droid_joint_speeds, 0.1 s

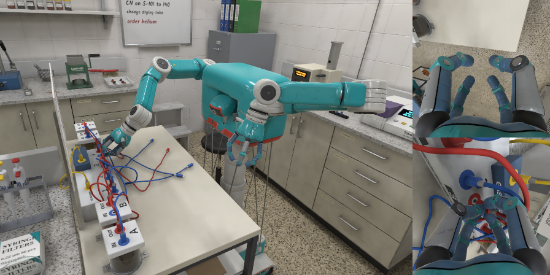R joints 103 11 -112 61 71 -57 146, 644 -18 103, 67 -14 -73, 32 -83 45, 3, tips 0 -1 119, 14 0 121, 0 15 121, -6 0 121. L joints 90 120 -78 134 -77 75 -101, 325 441 244, 30 1 -95, -67 -70 -22, 34, tips 0 24 123, 23 0 123, 0 -24 123, -23 0 123. Torso joints 505. Base. Camera 760 979 649, -45 -78 -44, -87 49 4

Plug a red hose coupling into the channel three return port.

[-0.05, 0.01, -0.02, -0.02, -0.04, 0.04, 0.00, 1.00, 0.000, 0.000, 0.000, 0.000, 0.000, 0.000, 0.000, 0.000, 0.000, 0.000, 0.000, 0.000, 0.00, 0.00, 0.00, 0.00, 0.00, 0.00, -0.01, 0.73, 0.000, 0.000, 0.000, 0.000, 0.000, 0.000, 0.000, 0.000, 0.000, 0.000, 0.000, 0.000, 0.000, 0.000, 0.000, 0.00]
